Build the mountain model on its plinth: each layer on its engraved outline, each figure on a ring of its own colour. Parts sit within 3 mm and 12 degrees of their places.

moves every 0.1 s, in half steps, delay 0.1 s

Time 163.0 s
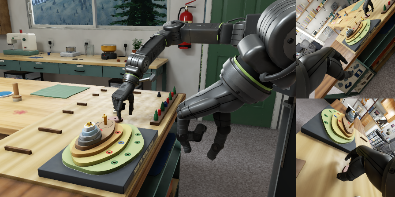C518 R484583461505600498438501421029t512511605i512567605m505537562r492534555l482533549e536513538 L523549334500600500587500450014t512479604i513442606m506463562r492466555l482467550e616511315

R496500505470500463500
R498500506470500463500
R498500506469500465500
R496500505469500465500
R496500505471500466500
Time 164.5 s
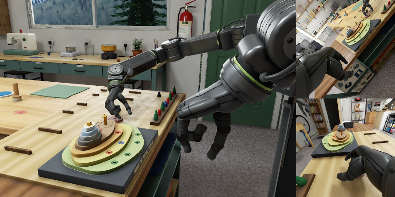C518 R483583461556571457439500421029t512511605i512567605m505537562r492534555l482533549e535531532 L523549334500600500587500450014t512479604i513442606m506463562r492466555l482467550e616511315

Rt500505500i500495500
hold
Rt500505500i500495500
Rt500505500i500495500
Rt500504500i500495500
Rt500505500i500495500
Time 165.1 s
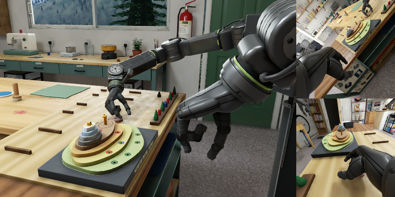C518 R483583461556571457439500421021t512516605i513562605m505537562r492534555l482533549e535531532 L523549334500600500587500450014t512479604i513442606m506463562r492466555l482467550e616511315

Rt500505500i500495500
Rt500505500i500495500
Rt500505500i500495500
Rt500505500i500495500
Rt500505500i500495500
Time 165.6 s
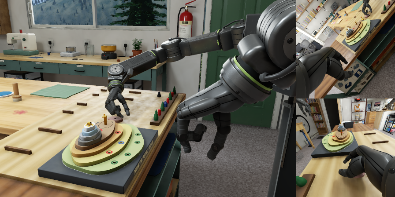C518 R483583461556571457439500421010t513523605i513555605m505537562r492534555l482533549e535531532 L523549334500600500587500450014t512479604i513442606m506463562r492466555l482467550e616511315

Rt500505500i501495500
Rt500505500i501494500
Rt500506500i501494500
Rt500506500i500494500
Rt500506500i500495500
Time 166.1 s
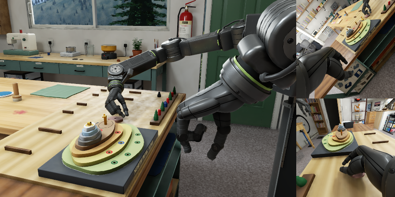C518 R483583461556571457439500421000t513530605i514547606m505537562r492534555l482533549e535531532 L523549334500600500587500450014t512479604i513442606m506463562r492466555l482467550e616511315

Rt500503499
Rt500505498i501495498m500500499r500500499
Rl501500499
Ri501496499m500500498r500500498
Rt500505499i500499500
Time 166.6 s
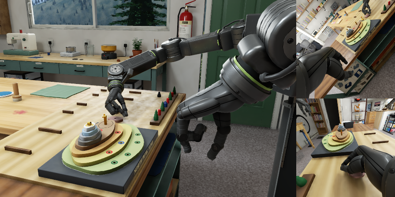C518 R483583461556571457439500421000t512533605i514541605m505537561r492534554l482533549e535531532 L523549334500600500587500450014t512479604i513442606m506463562r492466555l482467550e616511315

Rm500500499r499500500
Rt500507499i500497499
R502498501t501506499
R502496501504500505500t501497500i500504501
R500496503508498513500t501482501i499519502m500500502r500500501l500500501
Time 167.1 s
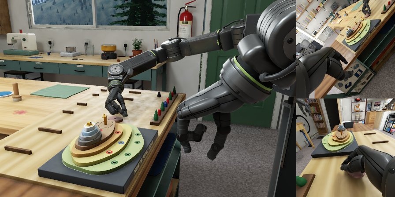C518 R483583461556571457439500421000t512534605i514543605m505537560r491534554l482533548e535531532 L523549334500600500587500450014t512479604i513442606m506463562r492466555l482467550e616511315

R499494502514494525500t500473499i498528500
R499492502515492534500t500475499i499526499m500500502r500500501l500500501
R498492503519492539500t500485498r500500501l500500501
R498492503520490540500t500494499
R498492503520490540500
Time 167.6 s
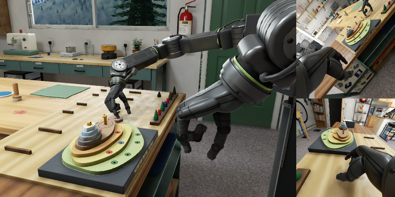C518 R482583462541585467442496418034t513507604i513571606m505537562r491534555l482533550e536528535 L523549334500600500587500450014t512479604i513442606m506463562r492466555l482467550e616511315

R499492502520490540500
R499492502520490540500e503468512
R499492502520492540500
R498494503520492540500
R498494503520490540500
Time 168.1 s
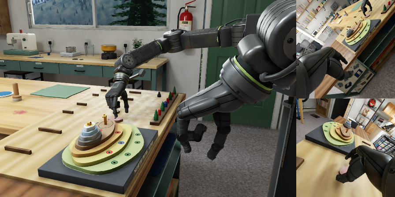C518 R480582463515597483450493414036t513506604i513572605m505537562r491534555l482533550e537522538 L523549334500600500587500450014t512479604i513442606m506463562r492466555l482467550e616511315

R499494502520490540500
R499494502520490540500
R499496502520490540500
R499496502520490540500
R499496502522490541500
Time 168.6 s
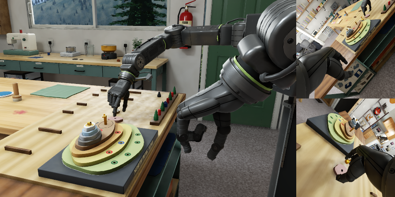C518 R479581464486599499459493409036t513506604i513572605m505537562r491534555l482533550e538517540 L523549334500600500587500450014t512479604i513442606m506463562r492466555l482467550e616511315

R500498503522490541500
R500496503519490542500
R499498502519490542500e505508506
R498498503520492540500
R498498503520492537500
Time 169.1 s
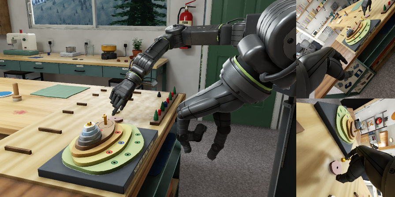C518 R477580464457589511467496406036t513506604i513572605m505537562r491534555l482533550e539516542 L523549334500600500587500450014t512479604i513442606m506463562r492466555l482467550e616511315

R499498502515492534500
R499498502513494530500
R500498503510496523500
R500498503508496516500
hold
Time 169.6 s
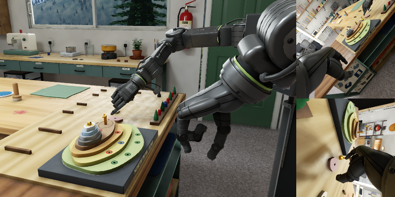C518 R476580465438576518472499404036t513506604i513572605m505537562r491534555l482533550e540520543 L523549334500600500587500450014t512479604i513442606m506463562r492466555l482467550e616511315

hold
hold
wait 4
R497514500
R494528501500498500500
R497536500
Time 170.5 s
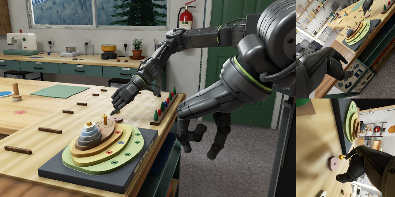C518 R475581465436575518473500404036t513506604i513572605m505537562r491534555l482533550e540521543 L523549334500600500587500450014t512479604i513442606m506463562r492466555l482467550e616511315

R499536502
R502530501499498502500
R502524501
R502514501
R502506501500500500500
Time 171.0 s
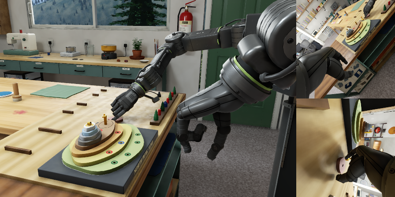C518 R475588465435574517474500403036t513506604i513572605m505537562r491534555l482533550e540525541 L523549334500600500587500450014t512479604i513442606m506463562r492466555l482467550e616511315

hold
Rt500504500i500497500
Rt500506500i500495500
hold
Rt500505500i500495500
Rt500504500i500495500
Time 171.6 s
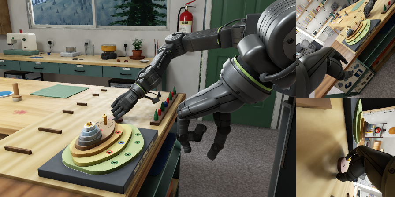C518 R475588465435574517474500403029t513511604i513568605m505537562r491534555l482533550e540526541 L523549334500600500587500450014t512479604i513442606m506463562r492466555l482467550e616511315

Rt500504500i500495500
Rt500504500i500495500
Rt500504500i500499500
Rt500502500i500497500m500500499r500500499l500500499
Rm500500498r500500498
Rt500503500i500495500l501501498
Rm500500498r500500498
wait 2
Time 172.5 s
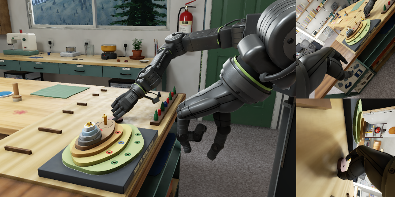C518 R475588465435574517474500403023t512514605i512563606m505537560r491534553l482533548e540526541 L523549334500600500587500450014t512479604i513442606m506463562r492466555l482467550e616511315

R502494501498502496500
R503488500494502491500
R504484501490504483500
R506482499483506475500
R506482499481508468500
R506482499476510465500
